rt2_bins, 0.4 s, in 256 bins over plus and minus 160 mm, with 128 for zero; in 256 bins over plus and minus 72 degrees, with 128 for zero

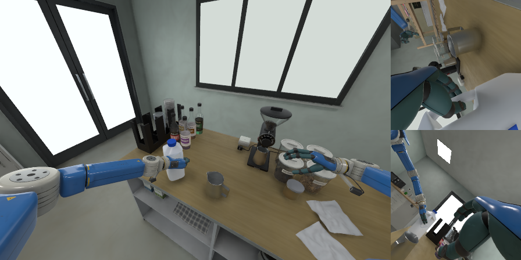R 501 -464 1179, 35 72 -60, 27 54 80, 72, tips 15 3 124, 21 91 125, 4 90 125. L 698 14 1058, 85 -17 -50, 21 98 3, 14, tips 15 -32 124, 21 -61 125, 5 -61 125. Base. Head -6 32. Camera 145 -12 1603, 85 -8 -53, -10 -100 0

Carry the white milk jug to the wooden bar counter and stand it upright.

0 128 128 128 128 128 128 62 128 128 128 128 128 128 128 128 128 130 129 112 128 128 128 254 128 128 128 128 128 128 128 128 128 128 128 128 128 128
